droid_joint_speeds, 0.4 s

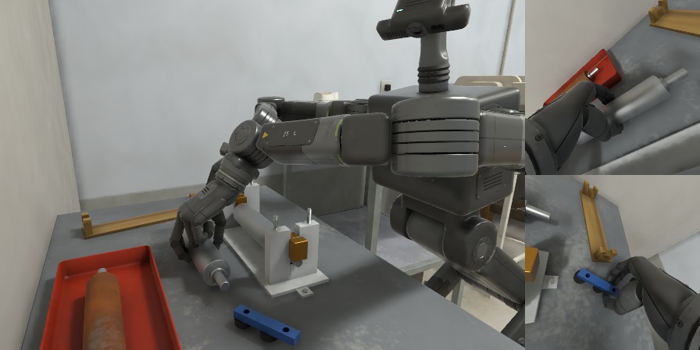R joints 102 63 -93 129 -128 91 -85, 470 -277 28, 1 0 -100, 88 -48 1, 30, tips 15 24 124, 24 69 125, 6 69 125, -10 40 66, -21 39 60. L joints 108 15 -102 86 62 -71 80, 610 1 29, 0 0 -100, -100 -2 0, 37, tips 15 -21 124, 25 -72 125, 7 -72 125, -9 -40 59, -21 -41 54. Torso joints 179. Base. Camera 738 584 340, -39 -88 -27, -92 40 0

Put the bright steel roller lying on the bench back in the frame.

[0.00, -0.01, 0.00, 0.00, 0.00, 0.00, 0.01, 0.68, 0.000, 0.000, 0.000, 0.000, 0.000, 0.000, 0.000, 0.000, 0.000, 0.000, 0.000, 0.000, 0.000, 0.000, 0.000, 0.23, 0.05, 0.21, 0.03, 0.24, -0.21, -0.15, 0.78, 0.000, 0.000, 0.000, 0.000, 0.000, 0.000, 0.000, 0.000, 0.000, -0.001, -0.002, -0.002, -0.001, -0.002, -0.006, 0.000, 0.000, 0.000, 0.000]
